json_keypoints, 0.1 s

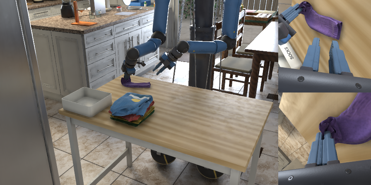R 393 -338 830, -33 -44 -84, 51 66 -55, 3. L 359 -140 887, 20 -68 -71, -20 68 -71, 22. Base. Camera 1888 572 1505, -80 -44 -41, -47 88 -3
{"right": {"points": [432.4, -285.8, 930.8, 386.9, -345.8, 836.6, 398.7, -330.5, 824.0]}, "left": {"points": [335.5, -58.2, 972.3, 355.3, -125.5, 872.7, 363.7, -153.7, 902.1]}, "base": [0.0, 0.0, 0.000]}

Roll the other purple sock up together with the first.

{"right": {"points": [442.4, -271.8, 924.4, 392.4, -338.9, 837.8, 402.0, -326.2, 824.8]}, "left": {"points": [335.3, -58.3, 972.2, 355.1, -125.6, 872.7, 363.4, -153.8, 902.1]}, "base": [-0.1, 0.1, 0.000]}
